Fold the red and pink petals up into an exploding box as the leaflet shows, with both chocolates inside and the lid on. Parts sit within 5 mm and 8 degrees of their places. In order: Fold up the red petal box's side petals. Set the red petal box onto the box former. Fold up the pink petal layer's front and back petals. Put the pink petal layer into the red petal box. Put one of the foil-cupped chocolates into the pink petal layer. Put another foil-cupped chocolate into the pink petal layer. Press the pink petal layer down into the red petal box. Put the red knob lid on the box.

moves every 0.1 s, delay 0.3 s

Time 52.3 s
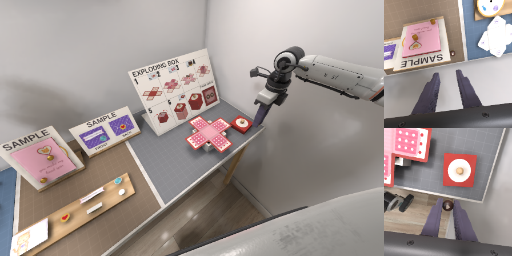C548 R568609356500600500574500567023e615541297 L348576309485597520420500440036e369521222 E484548

R476500506501495500500 L486500468500495500500 B504500476
R476500505500495500500 L487500469500495500500 B504500476
R477499504500495500500 L487500469500495500500 B504500477
R478500504500495501500 L489500469500495500500 B504500477
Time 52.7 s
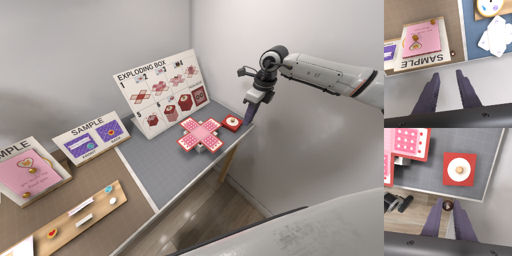C548 R556609358500600501569499573023e608541303 L341576294484597519425500434036e367524209 E484548

R477500504500495501500 L490500469499495500500 B504500477
R478500503500496500500 L490500470499496500500 B504500478
R478500503500496500500 L490500471500496500500 B504500479
R478500503500496500500 L491500471500495500500 B504500480
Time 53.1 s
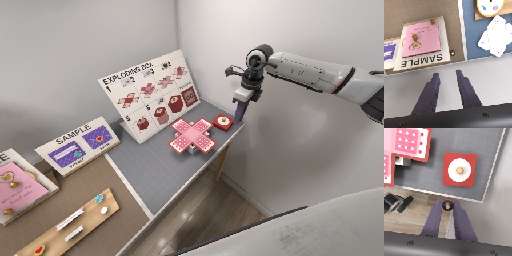C548 R546609360500600500563500578023e601542308 L336576280482597517430500429036e367529198 E484548

R479500502500496500500 L493500472499496500500 B503500481
R481500502500496500500 L494500473499496499500 B503500482
R482500501501496500500 L494500474500496500500 B503500482
R482500501501496500500 L494500475500496500500 B503500483
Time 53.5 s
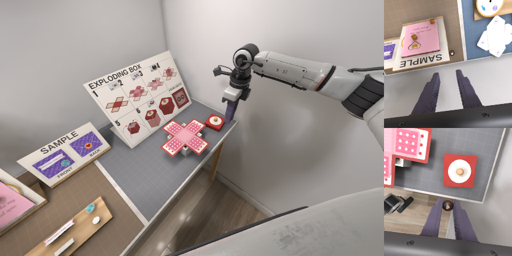C548 R538609361500600500559500581023e595543311 L333576269481597516434500425036e368534191 E484548

R483500501500496500500 L495501477500497500500 B502500485
R484499501500497500500 L495500478500497500500e505512488 B502500487
R485500500500497500500 L496500479499497500500e504512491 B502500487
R486500500500497500500 L497500481499497500500 B502500488
